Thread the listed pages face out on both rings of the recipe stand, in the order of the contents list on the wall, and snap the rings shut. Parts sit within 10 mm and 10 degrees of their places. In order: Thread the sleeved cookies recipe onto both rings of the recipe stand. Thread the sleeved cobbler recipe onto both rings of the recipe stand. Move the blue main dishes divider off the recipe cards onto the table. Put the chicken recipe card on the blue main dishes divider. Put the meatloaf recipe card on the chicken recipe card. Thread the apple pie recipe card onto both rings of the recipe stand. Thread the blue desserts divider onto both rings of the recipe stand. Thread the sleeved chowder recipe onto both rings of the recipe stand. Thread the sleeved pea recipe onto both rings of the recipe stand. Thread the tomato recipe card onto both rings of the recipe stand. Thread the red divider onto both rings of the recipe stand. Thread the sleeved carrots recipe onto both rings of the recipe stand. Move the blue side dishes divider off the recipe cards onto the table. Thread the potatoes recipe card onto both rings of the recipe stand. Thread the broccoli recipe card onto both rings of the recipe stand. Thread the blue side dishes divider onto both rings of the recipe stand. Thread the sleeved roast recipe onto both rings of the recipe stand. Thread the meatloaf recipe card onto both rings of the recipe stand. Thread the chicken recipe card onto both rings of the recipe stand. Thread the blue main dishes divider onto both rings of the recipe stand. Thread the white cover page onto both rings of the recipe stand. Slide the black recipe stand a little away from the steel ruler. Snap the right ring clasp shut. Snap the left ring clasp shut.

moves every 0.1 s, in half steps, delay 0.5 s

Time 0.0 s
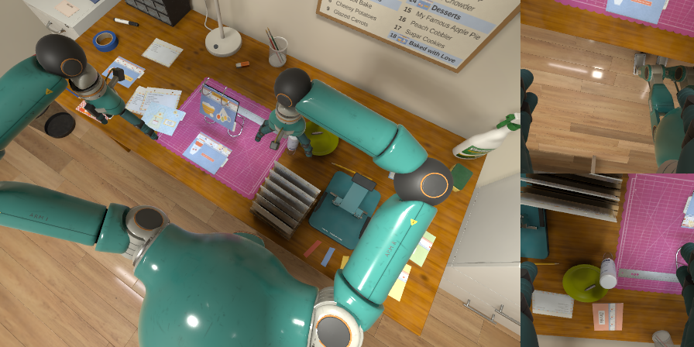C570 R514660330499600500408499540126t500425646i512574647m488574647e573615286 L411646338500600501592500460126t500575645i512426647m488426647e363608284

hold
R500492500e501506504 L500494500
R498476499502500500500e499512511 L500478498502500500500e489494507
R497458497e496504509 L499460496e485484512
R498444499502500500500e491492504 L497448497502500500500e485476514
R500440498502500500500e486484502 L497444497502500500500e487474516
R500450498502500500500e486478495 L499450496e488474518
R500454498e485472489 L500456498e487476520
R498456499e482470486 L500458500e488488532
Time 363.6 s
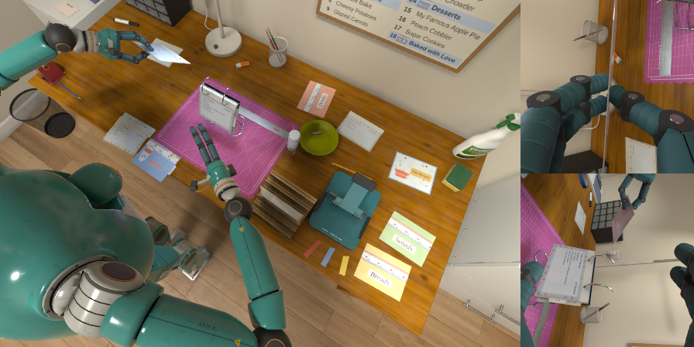C570 R457667333453516587502402519120t500431645i512568647m488568646e501646210 L406663423576554536468580449000t500509645i512496646m488496646e294651377

L599492475478498518500
L579516480481498513500
L558528483486498508500
L540530486489500505500
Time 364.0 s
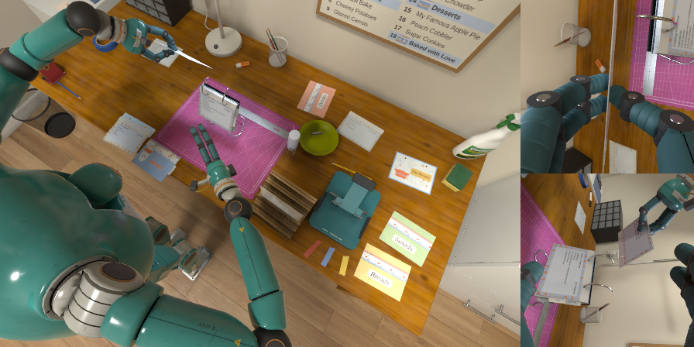C570 R457667333453516587502402519120t500431645i512568647m488568646e501646210 L431652411558574534459562434000t500509645i512496646m488496646e329641387

L526524489493500504500
L513512495
hold
L500500500
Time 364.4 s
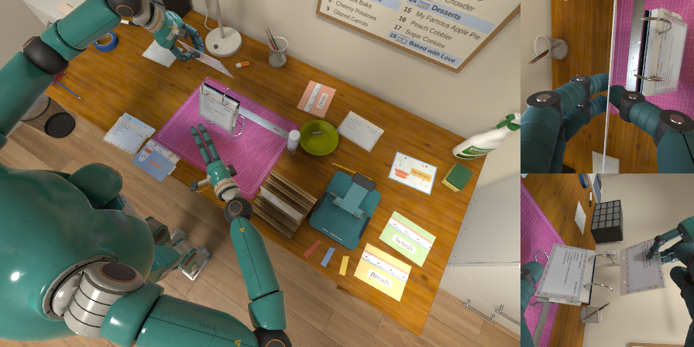C570 R457668333453516587502402519120t500431645i512568647m488568646e501646210 L452650404545587521452544424000t500509645i512496646m488496646e358631382

hold
hold
L497502495498498500500
L492504492496496501500
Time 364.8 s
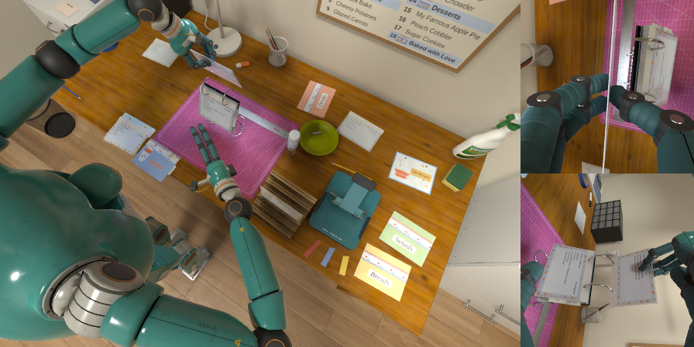C570 R457667333453516587502402519120t500431645i512568647m488568646e501646210 L458655401542589516451537421000t500509645i512496646m488496646e365631379

L487506491496496501500
L485506491496496501500
L496500483497498503500
L505494472499498504500
L503496470500500502500
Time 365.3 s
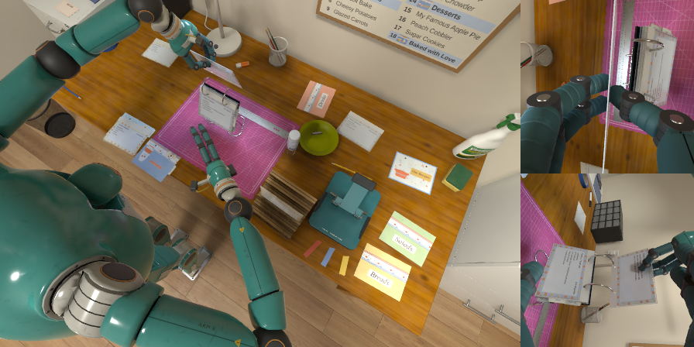C570 R457668333453516587502402519120t500431645i512568647m488568646e501646210 L458656400542590516452537420000t500509645i512496646m488496646e365631379

L492502475500500498500
L489504488
hold
hold
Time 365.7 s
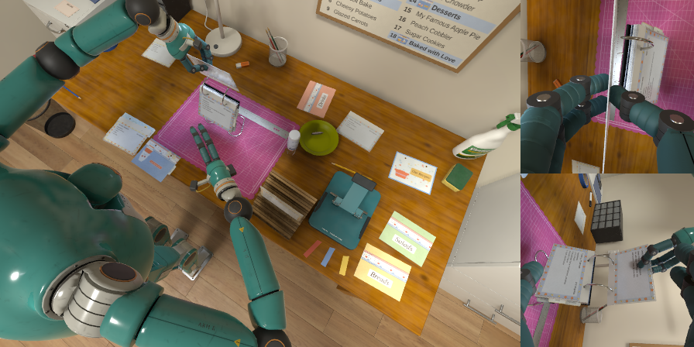C570 R457667333453516587502402519120t500431645i512568647m488568646e501646210 L456656397540590515453534419000t500509645i512496646m488496646e364633379

hold
L487502491503502497500
L475506482509504494500e460514514
L470514473516504490500
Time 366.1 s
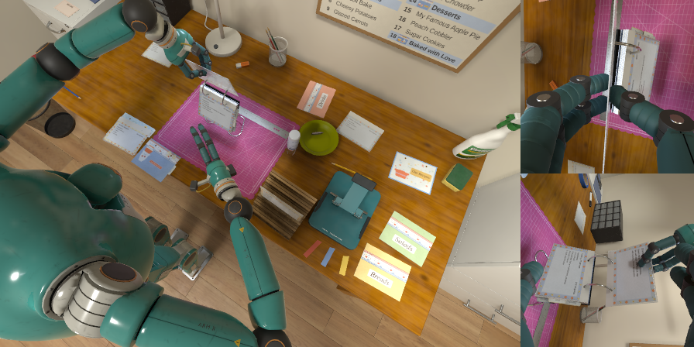C570 R457667333453516587502402519120t500431645i512568647m488568646e501646210 L455656393540590515454534418000t500509645i512496646m488496646e363634380

L475522465522504488500
L478532462525502485500
L479532466525502485500
L487520481516500490500
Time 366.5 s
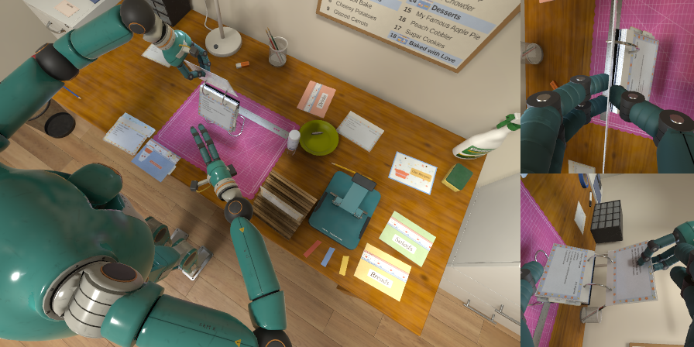C570 R457668333453515587502402519120t500431645i512568647m488568646e501646210 L453657392542589516453537419000t500509645i512496646m488496646e362635380

L494506493505500497500
hold
L502502500
L500504500502500500500t500489495i500509496m500509496
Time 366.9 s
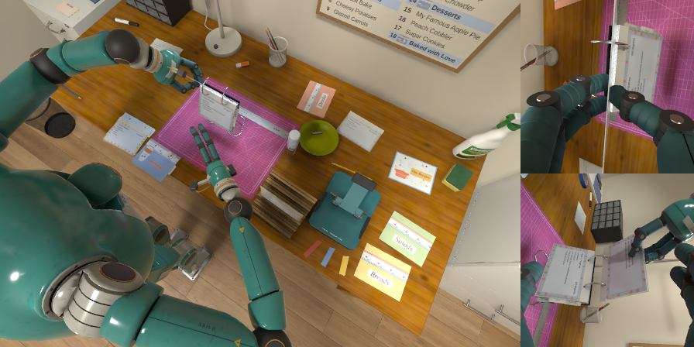C570 R457668333453516587502402519120t500431645i512568647m488568646e501646210 L448661385551581530456554428000t500509645i512496646m488496646e352641383

L496510493509500494500t500496499i500503499m500503499
L490520486516500490500t500501500i500499500m500499500
L487530481523500484500t500502500i500498500m500498500
L484538477530500480500t500503500i500497500m500497500
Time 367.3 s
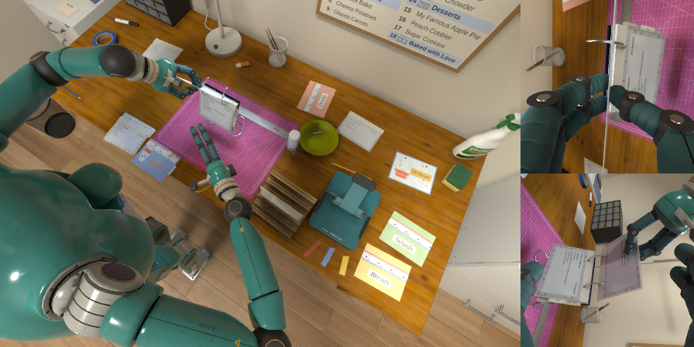C570 R457667333453516587502402519120t500431645i512568647m488568646e501646210 L447663384553578534458559431000t500509645i512496646m488496646e348644383

L484542477532500479500t500504500i500496500m500496500
L487542481532498479500t500512500i500486500m500486500
L490544484533498477500t500511500i500485500m500485500e473554484
L493548487533500477500e472556480
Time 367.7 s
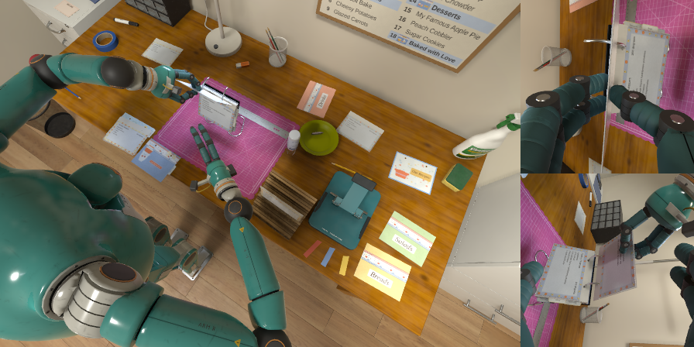C570 R457668333453516587502402519120t500431645i512568647m488568646e501646210 L446666382557572540461566436000t500510645i512494646m488494647e346647383

L495552495533500477500e473560474
L500558500533500477500e476562469
L503566505532500479500t500501500e481560466
L507570511530500482500e487554466
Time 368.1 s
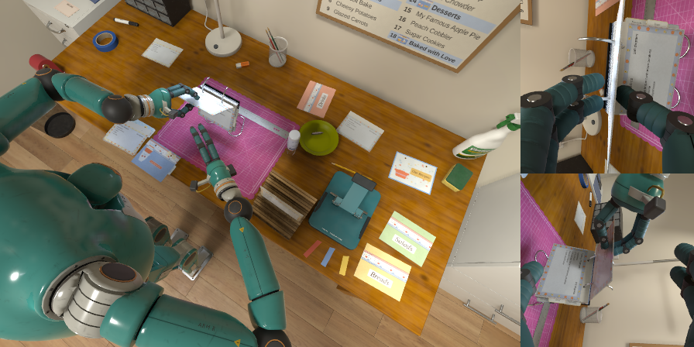C570 R457667333453516587502402519120t500431645i512568647m488568646e501646210 L443674378566551555474585453015t500518645i512486646m488486646e340658381

L507572513528500487500e493546467
L507572513524500490500e500540469
L507566511519502493500e504532474
L504564507515502496500e506528476
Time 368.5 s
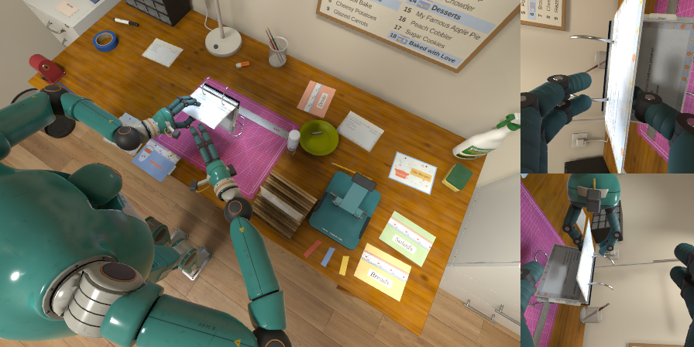C570 R457668333453516587502402519120t500431645i512568647m488568646e501646210 L442686377573525564489596475029t500523645i512478646m488478646e334670376

L494554500510500498500e499522480
L480540487
L459520469
L445498456
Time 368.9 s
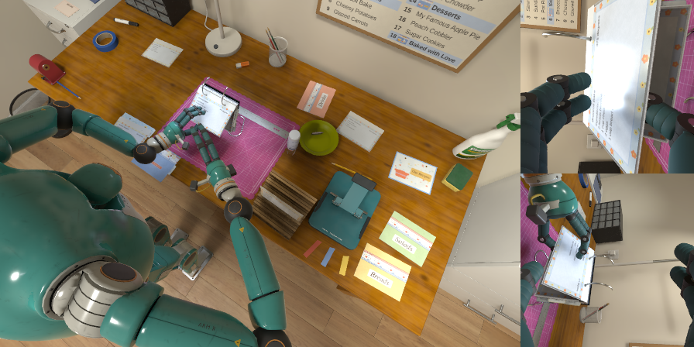C570 R457667333453516587502402519120t500431645i512568647m488568646e501646210 L444701379574505567498600494029t500524646i512477646m488477646e333680369

L449492462e462504495
L466494472e475500498
L484496486e489500499
L495500495
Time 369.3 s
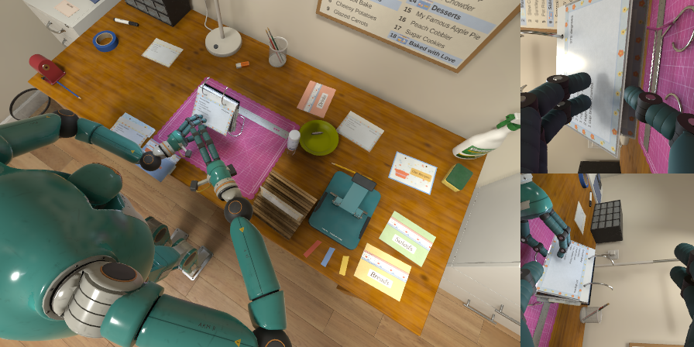C570 R457668333453516587502402519120t500431645i512568647m488568646e501646210 L441711378575500566499600500029t500524646i512477646m488477646e332686364

hold
hold
R496498517500508500500 L488502493498500500500
R495498536502520500500 L473506484491500504500t500495498i500503499m500503499
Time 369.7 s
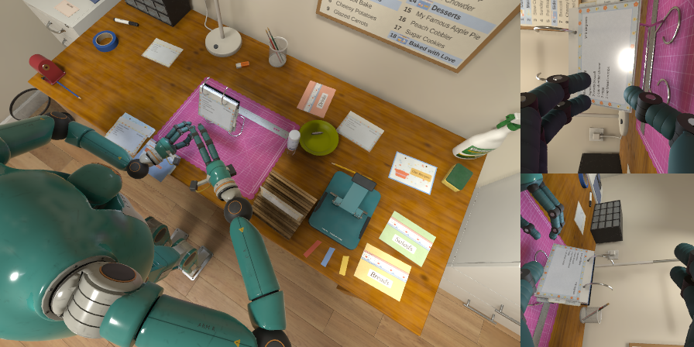C570 R457667333453516587502402519120t500431645i512568647m488568646e501646210 L432710370575500566499600500029t500524646i512477646m488477646e324687363

R491496562507534502500 L462508479477500514500t500498500i500502500m500502500
R490494583510544506500 L460506479460502523500t500495498i500504499m500504499e466478519
R489494602510552506500 L462508481447506526500t500490497i500508498m500508498e465458534
R487496611505556503500 L465508484440512524500t500501501i500499501m500499501e459440542
R483494610493556498500 L460506488439522512500m500497501e434422542
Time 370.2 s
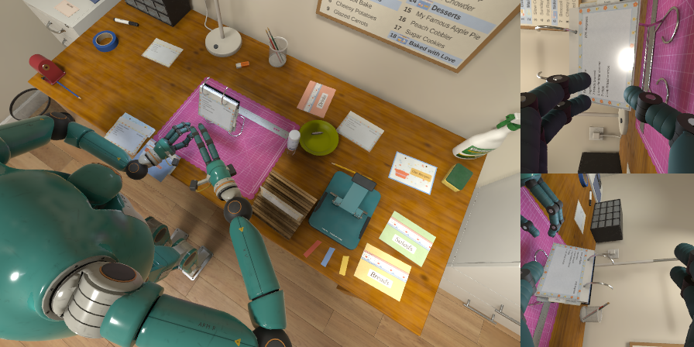C570 R457667334455516588502402519120t500431645i512568647m488568646e501646212 L431710370575501566499600500029t500524646i512477646m488477646e323687363

R479496604482554494500 L449512488440528499500e406416528
R479496588478548493500 L433516482458528482500e382446489
R482492575478544493500 L423516474479524468500
R486498566480538493500e433494627 L419522465498518468500
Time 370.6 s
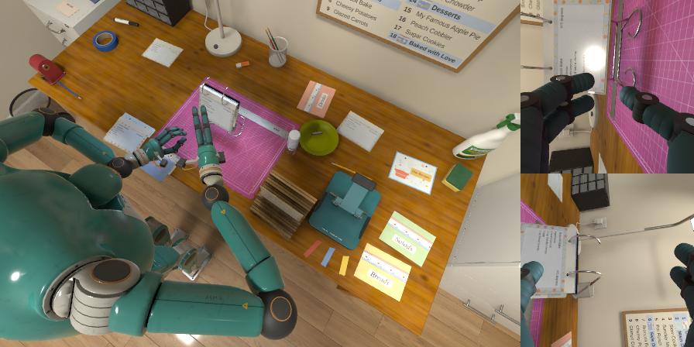C570 R456666352483509598510401510120t500431645i512568647m488568646e504651231 L422713365574529561485595473019t500518643i512482645m488482645e316683366

R490494565486534493500e434488604 L428518461516506475500
R496498563489532497500e432490588 L434516459528494480500
R501502562491528498500e436492572 L436514459537486482500
R515510564495520497500e453494549 L429516450546476488500
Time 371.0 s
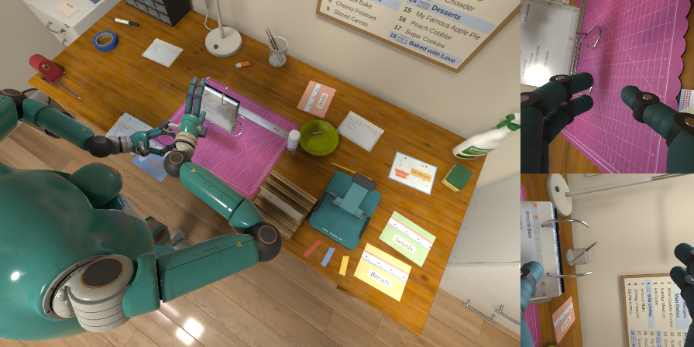C570 R454665373521517596512402515120t500431645i512568647m488568646e497658267 L412715362582547532477579443025t500522645i512479647m488479646e297668371

R525514564498510499500e469494531 L422516439556468494500
R514512548500504500500 L419516432558462500500
R497506530 L421524434550464504500
R489502515 L436546450532476504500
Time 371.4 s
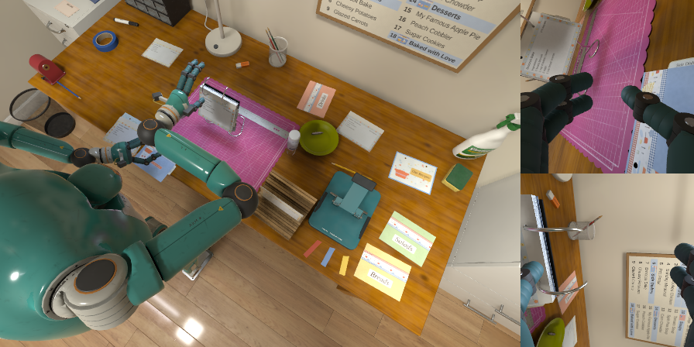C570 R452665387546527585513404523120t500431645i512568647m488568646e483657291 L397718354591528529489586451025t500522646i512479647m488479646e275674350

R493500504 L461564475515488500500
R495496489 L497566505
R494492470 L525554527
R493486448 L540532535
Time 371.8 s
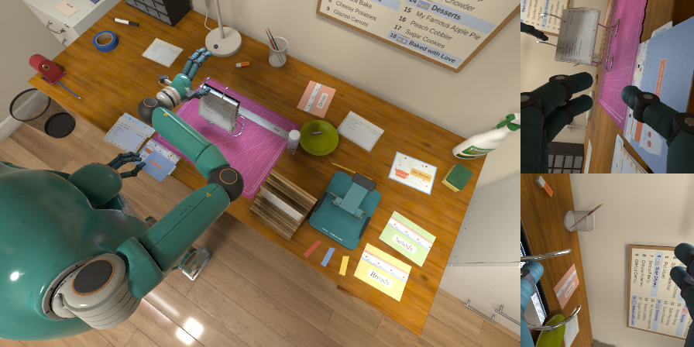C570 R456667399555528579515404524120t500431645i512568647m488568646e475656299 L379722343583508555500599485026t500522646i512479647m488479646e265683323

R501486434e534500473 L542512535
R540490432e555496451 L535502530
R580498442e569496431 L524500523
R591504470e559494433 L515498511
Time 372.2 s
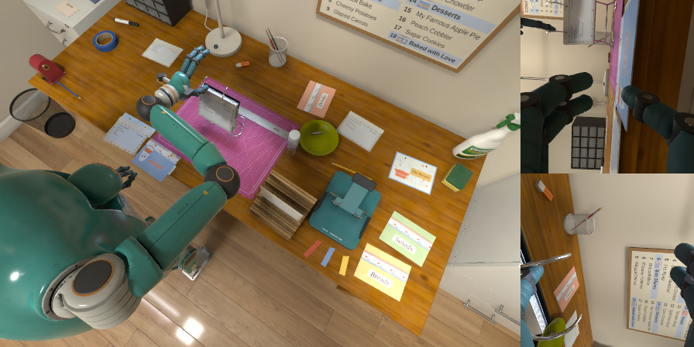C570 R454667400554528579514404524120t500431645i512568647m488568646e473656300 L371733337576500565500600500026t500522646i512479647m488479646e268689314

R578512498e538494455 L505500503
R550514524
R524514535
R505506528
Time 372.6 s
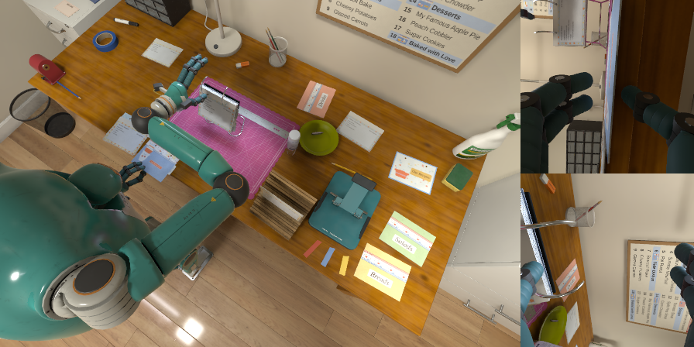C570 R456664388554528579514404524120t500431645i512568647m488568646e481656293 L379737344576500565500600500026t500522646i512479647m488479646e275694316

R496500509
R494496493
R492492477
R480488454500498500500
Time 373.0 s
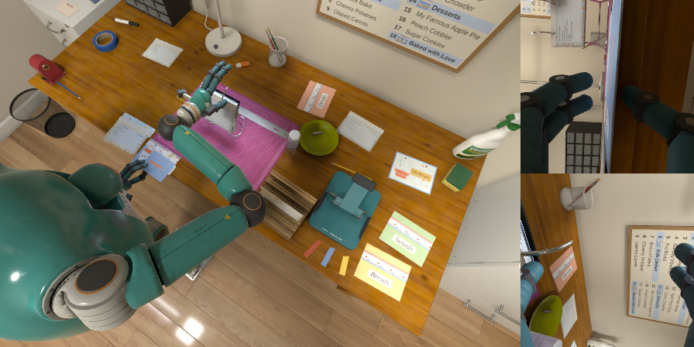C570 R472667385554528579515404524120t500431645i512568647m488568646e489655283 L381737345576500565500600500026t500522646i512479647m488479646e276694317

R467482434500494502500e520498472
R466486418505478503500e542496438
R473494410510462506500e557496394
R484504415516454506500e560494363
